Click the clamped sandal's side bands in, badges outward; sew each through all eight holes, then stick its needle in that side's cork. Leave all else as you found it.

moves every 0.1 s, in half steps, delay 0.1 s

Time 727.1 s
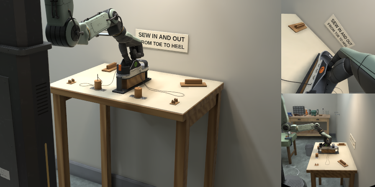C519 R494620698520597489558497582000t520546648i522566650m508553586r487548576e436564598

R491498500509494509500
R488498500508492511500
R491498500506494510500
R495496502507496508500
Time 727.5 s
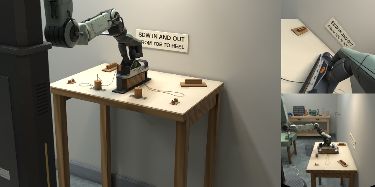C519 R492619699515599494555497584000t520546648i522566650m508553586r487548576e435564596

R496498503506498506500
R497498501504500505500
R498496499503500506500
R497496501
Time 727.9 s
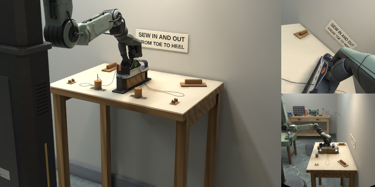C519 R490619699510599498553496585000t520546648i522566650m508553586r487548576e435564595

R495498502503500504500
hold
hold
hold
